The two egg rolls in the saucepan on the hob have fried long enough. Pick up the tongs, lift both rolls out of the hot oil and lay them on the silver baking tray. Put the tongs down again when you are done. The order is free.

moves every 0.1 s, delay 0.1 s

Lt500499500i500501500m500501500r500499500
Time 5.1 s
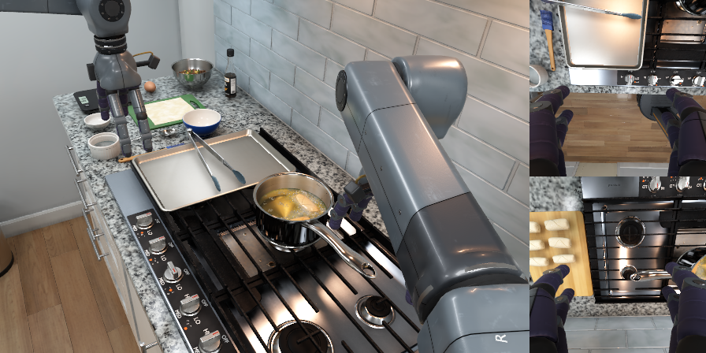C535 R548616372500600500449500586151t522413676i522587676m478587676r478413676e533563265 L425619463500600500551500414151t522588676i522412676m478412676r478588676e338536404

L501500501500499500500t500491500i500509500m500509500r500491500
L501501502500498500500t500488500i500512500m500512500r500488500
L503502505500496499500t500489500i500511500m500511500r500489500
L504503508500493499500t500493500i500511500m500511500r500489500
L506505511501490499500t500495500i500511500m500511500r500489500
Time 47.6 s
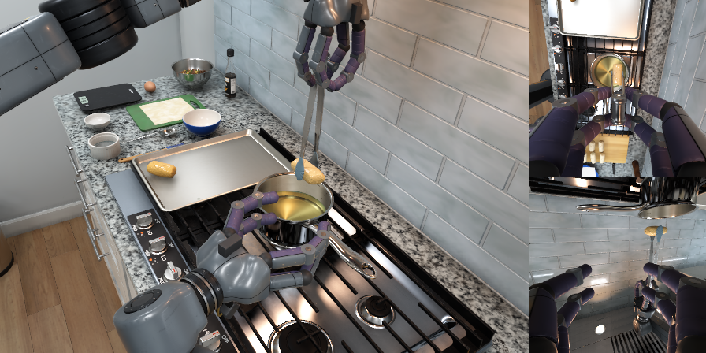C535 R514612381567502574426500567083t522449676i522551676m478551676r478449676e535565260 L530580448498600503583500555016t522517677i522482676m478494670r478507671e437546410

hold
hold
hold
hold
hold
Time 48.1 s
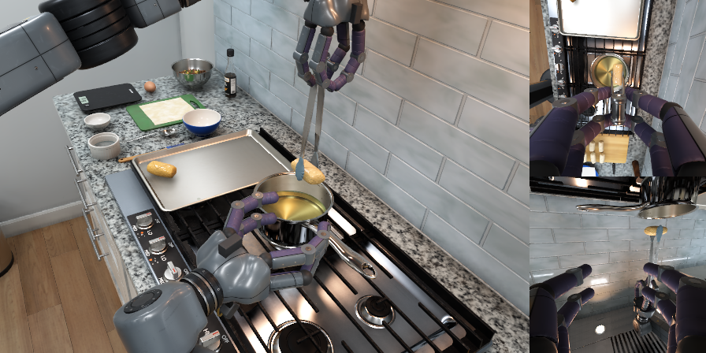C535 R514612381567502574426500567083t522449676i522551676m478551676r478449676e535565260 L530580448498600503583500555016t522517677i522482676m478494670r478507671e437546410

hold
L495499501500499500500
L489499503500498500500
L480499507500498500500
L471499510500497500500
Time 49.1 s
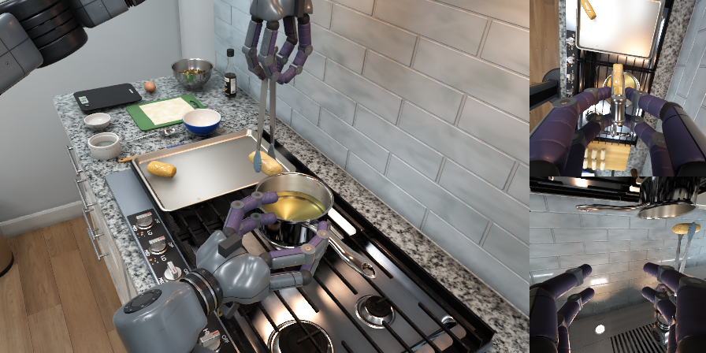C535 R514612381567502574426500567083t522449676i522551676m478551676r478449676e535565260 L504580456498600503578499562016t522517677i522482676m478494670r478507671e413551422

L452505516500496501500
L453509516499496501500
L455514515499495500500
L457518515500495500500
L459520514500496501500
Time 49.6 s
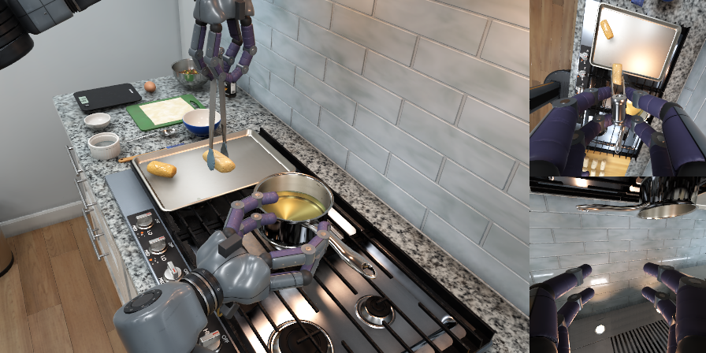C535 R514612381567502574426500567083t522449676i522551676m478551676r478449676e535565260 L478586464498600503572499569016t522517677i522482676m478494670r478507671e388556426

L463521512499497501500
L467522511499497501500
L473521509500497500500
L480521506
L489521503
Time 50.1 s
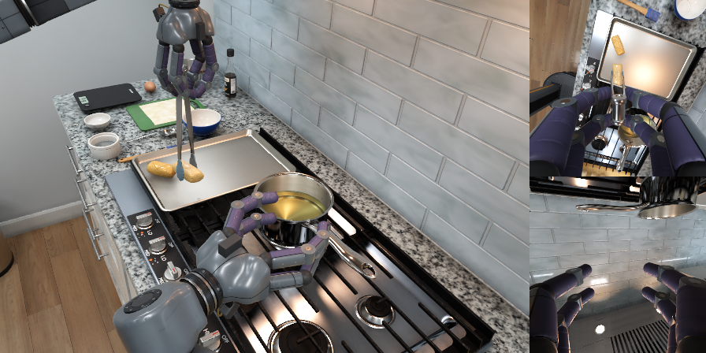C535 R514612381567502574426500567083t522449676i522551676m478551676r478449676e535565260 L459598470498600503568499573016t522517677i522482676m478494670r478507671e370560424

L495520501500499501500
L499517500
L500513500
L500508500
L499505499
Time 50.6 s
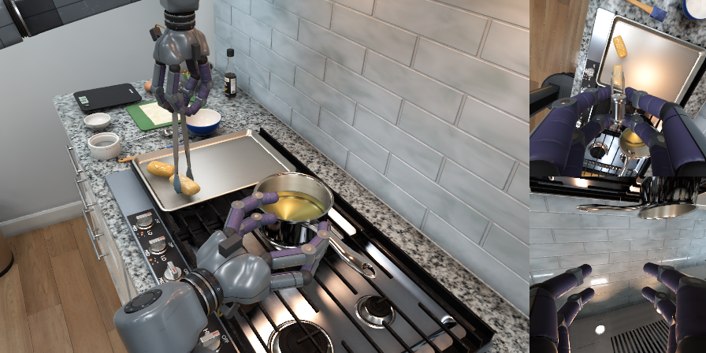C535 R514612381567502574426500567083t522449676i522551676m478551676r478449676e535565260 L457608471497600503567500574016t522517677i522482676m478494670r478507671e366562423

hold
Li499538479
Li499538479
Li499538479
Li499538479
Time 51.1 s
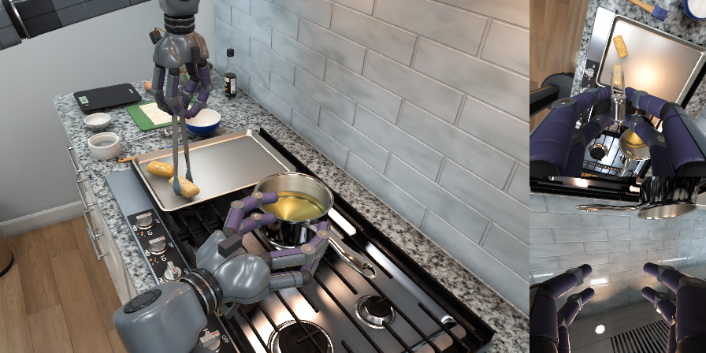C535 R514612381567502574426500567083t522449676i522551676m478551676r478449676e535565260 L457609471497600503567500574016t522517677i522482676m478494670r478507671e365562423

Li499538479
Li499538479
Lt501478490i499533483m500513494r500487494
Lt501483494i499526489m500506498r500494498
Lt500487495i498521491m500501500r500499500
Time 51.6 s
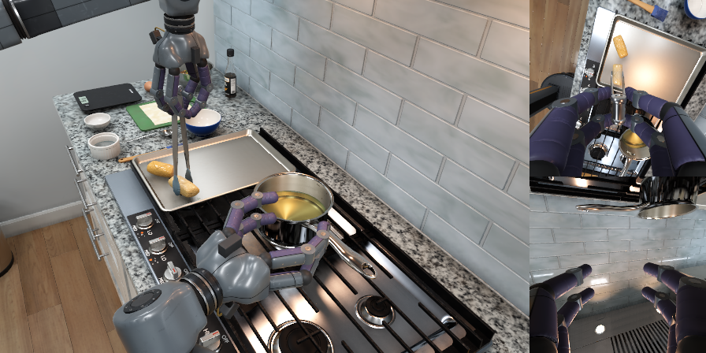C535 R514612381567502574426500567083t522449676i522551676m478551676r478449676e535565260 L457609471497600503567500574016t522518677i522482676m478494671r478508671e365562423

Lt500489496i498517493m500497501r500502501
Lt500490497i499515495m500496502r500504502
Lt500491497i499512496m500495502r500505502
Lt500492497i499511496m500495502r500505502
Li499510496m500495501r500505501
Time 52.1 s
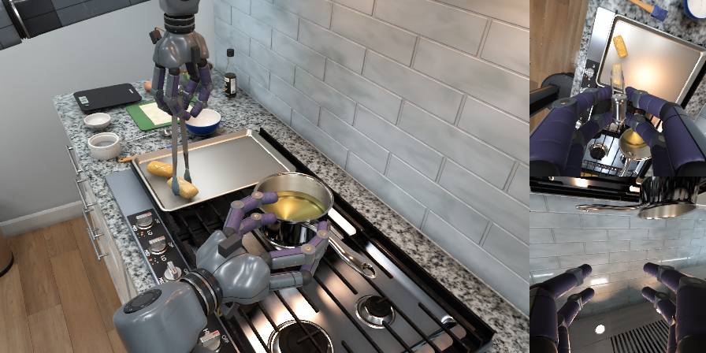C535 R514612381567502574426500567083t522449676i522551676m478551676r478449676e535565260 L457609471497600503567500574018t522519678i522482677m478489673r478512673e365562423

Lt500493498i499509497m500496501
Lr500503501
Li500509497m500498501
hold
Li500509497r500501500
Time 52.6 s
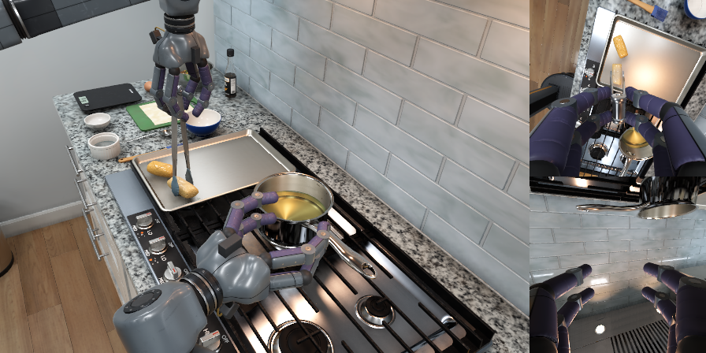C535 R514612381567502574426500567083t522449676i522551676m478551676r478449676e535565260 L457609471497600503567500574019t522519678i522481677m478484675r478517675e365562423

Lt500493497i500509497m500499500
Lr500501500
L500498500t500491497i500512496m500502499r500498499
L500493500t500490496i500515494m500506498r500495498
L501486500i500516494r500495498
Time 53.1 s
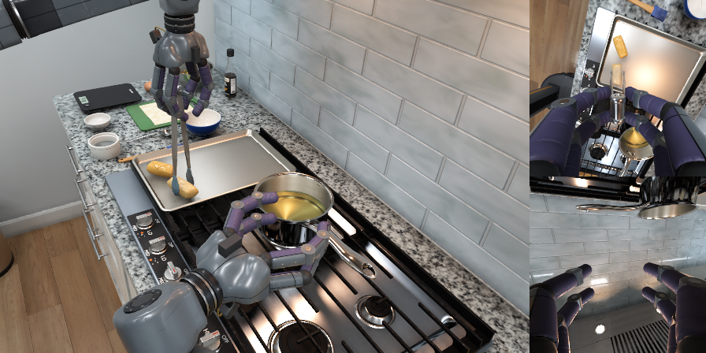C535 R514612381567502574426500567083t522449676i522551676m478551676r478449676e535565260 L457609471497600503567500574019t522518677i522481677m478484674r478517674e365562423

L502478500
L507475501t500490497e511492501
L518479504500499500500
L530487509500497500500
L542496513500496501500
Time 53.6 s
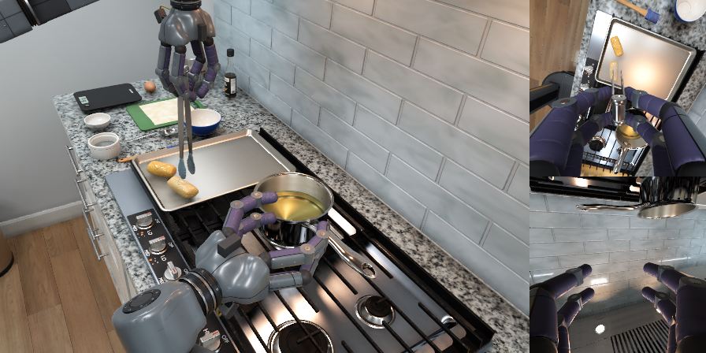C535 R513612380567502574426500567083t522449676i522551676m478551676r478449676e535565260 L462598473498600502566500575015t522517677i522483676m478489673r478513673e371559424

L547501516501496500500
L546504515501496500500
L537506513501496499500
L523512509500497497500
L508518508499499496500
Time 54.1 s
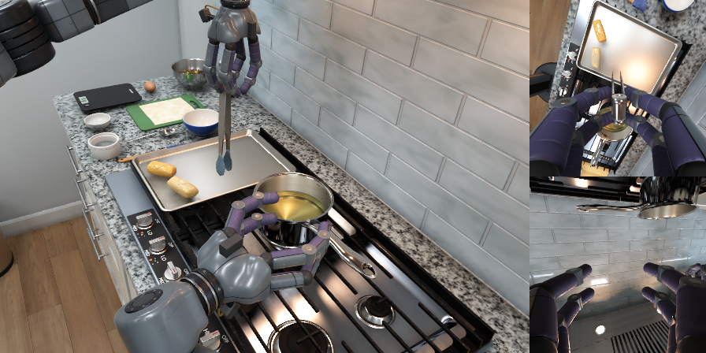C535 R514613381567502574426500567083t522449676i522551676m478551676r478449676e535565260 L485600481497600501560501580015t522517677i522483676m478489673r478513673e397557426

L495520510498500496500
L485519513497500496500
L477515518497500496500
L471512523498500496500
L467511525498500496500
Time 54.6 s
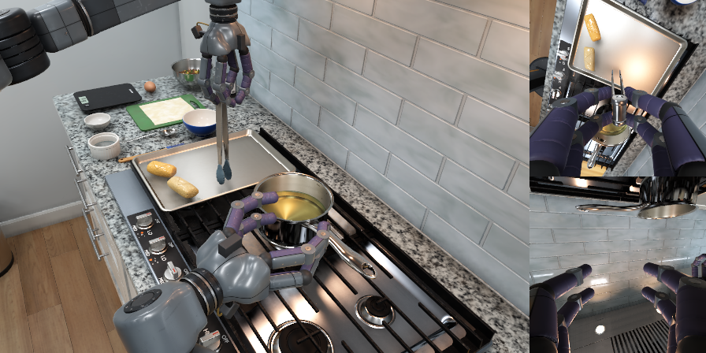C535 R514612381567502574426500567083t522449676i522551676m478551676r478449676e535565260 L478609488505600496560500580013t522516677i522483676m478489673r478513673e394561426

L466517526498500496500
L467522528497500496500
L468527528497500496500
L470530525497501496500i501511497
L472532522497502495500
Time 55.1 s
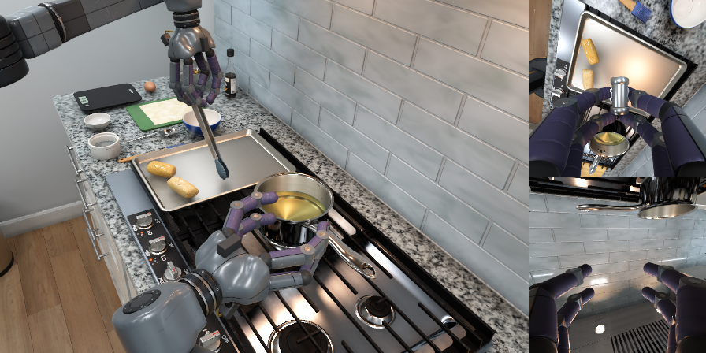C535 R514612380567502574426500567083t522449676i522551676m478551676r478449676e535565260 L461617501512599493560499580012t523516677i522485675m478489673r478513673e385564426

L474534519498502493500
L477537517498501492500
L479537516498501492500
L482537514498501492500t499493497i501510496m500499500
L485537510499500492500t499492497i501511496m500500499
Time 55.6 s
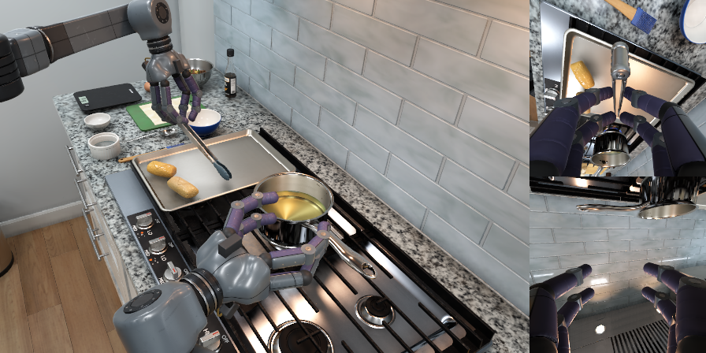C535 R514612381567502574426500567083t522449676i522551676m478551676r478449676e535565260 L448636511524596487562495578012t523516677i522485676m478489673r478513673e382571425

L489534507499500492500t500493497i501510496m500499500r500501500
L492529505499500494500i501511496r500500501
L496526503498499495500t500495498i501508497m500497502r500503501
L498523502498499495500i501507497m500496501r500503501
L498519502498499496500t500495498i501506498m500496501r500503501
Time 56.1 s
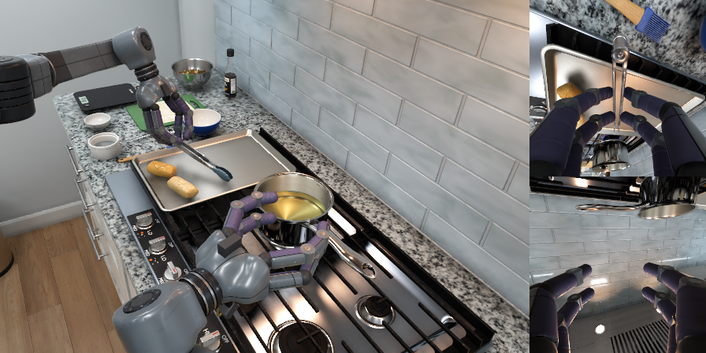C535 R514612381567502574426500567083t522449676i522551676m478551676r478449676e535565260 L442655514538591484561489579013t522516677i522484676m478487674r478514674e386579424

L499513501499500497500i501507498
L500506500i501509497
L500502500i501509497
hold
hold
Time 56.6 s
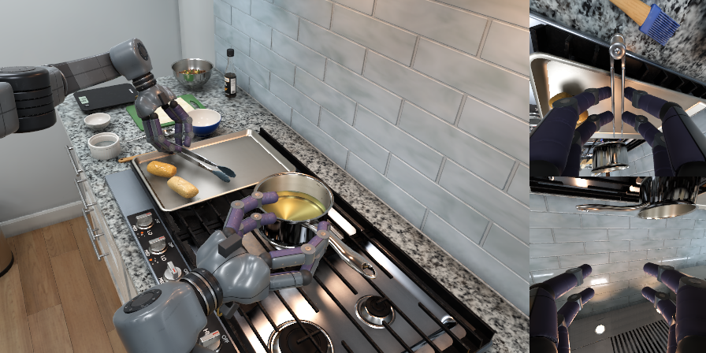C535 R514612381567502574426500567083t522449676i522551676m478551676r478449676e535565260 L442660515541589483560487579016t522517677i522482677m478484674r478516674e395583423

hold
hold
Lt500495498i501508497
Lt500498499i500503499
Lt500501500i500499500
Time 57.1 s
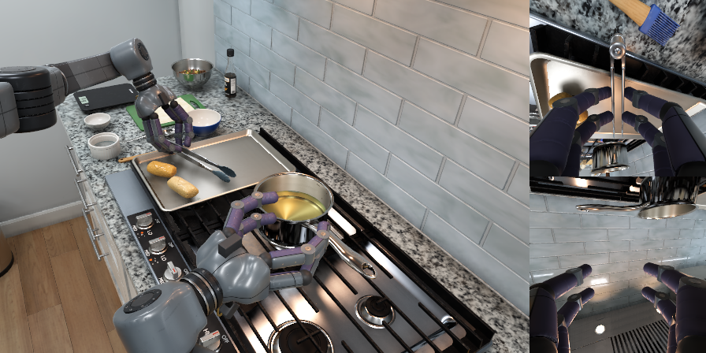C535 R514612381567502574426500567083t522449676i522551676m478551676r478449676e535565260 L442660515541590483560487579017t522518677i522482677m478484674r478516674e395583423

Lt500501500i500499500m500498500r500502500
Lt500501499i500500499m500496500r500504500
Lt500501499i500500499m500495500r500505500
Lt500508498i500494498m500488501r500512501
Lt500509498i500494497r500510501
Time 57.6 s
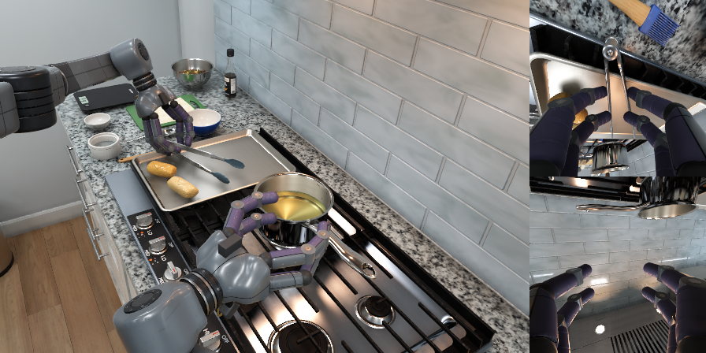C535 R514612381567502574426500567083t522449676i522551676m478551676r478449676e535565260 L442660515541590483560488579030t522524677i522474678m478480674r478521674e395583423

Li500494498m500493501r500506501
Lt500501500i500498500r500502501
Lt500503501i500496501m500495501r500505501
L500498499t500511500i500489500m500487500r500513500
L499494499t500510500m500488501
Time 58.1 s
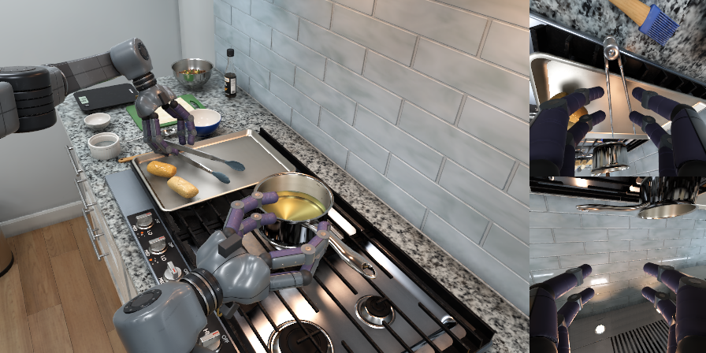C535 R514612381567502574426500567083t522449676i522551676m478551676r478449676e535565260 L442660515541590483560488579047t522533676i522467676m478469676r478531676e395583423

L498486499
L498479498501500501500i500497500
L495474497503500503500
L492470494504500505500
L490466491506500507500
